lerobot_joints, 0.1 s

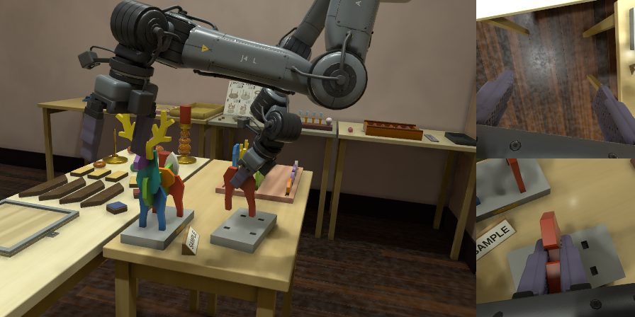R joints 29 1 -99 74 -39 -92 -33, 286 25 135, 53 -30 -79, -28 -94 17, 15. L joints 1 4 11 105 58 -97 93, 424 400 284, 22 1 -98, -33 -94 -8, 94. Torso joints 736. Base. Camera 77 986 452, 21 -94 -25, -97 -23 6
{"right_j1.pos": 29.4, "right_j2.pos": 0.8, "right_j3.pos": -99.5, "right_j4.pos": 74.4, "right_j5.pos": -38.9, "right_j6.pos": -92.1, "right_j7.pos": -32.8, "right_grip.pos": 16, "left_j1.pos": 0.7, "left_j2.pos": 4.1, "left_j3.pos": 10.9, "left_j4.pos": 104.8, "left_j5.pos": 58.0, "left_j6.pos": -96.8, "left_j7.pos": 92.7, "left_grip.pos": 100, "t1.pos": 736.2, "forward.pos": 0.0, "left.pos": 0.0, "turn_left.pos": 0.0}

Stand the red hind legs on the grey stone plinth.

{"right_j1.pos": 30.6, "right_j2.pos": -4.7, "right_j3.pos": -104.9, "right_j4.pos": 69.0, "right_j5.pos": -38.7, "right_j6.pos": -88.4, "right_j7.pos": -34.1, "right_grip.pos": 0, "left_j1.pos": 0.8, "left_j2.pos": 4.1, "left_j3.pos": 11.0, "left_j4.pos": 104.8, "left_j5.pos": 58.0, "left_j6.pos": -96.9, "left_j7.pos": 92.7, "left_grip.pos": 100, "t1.pos": 736.2, "forward.pos": 0.1, "left.pos": 0.1, "turn_left.pos": 0.0}
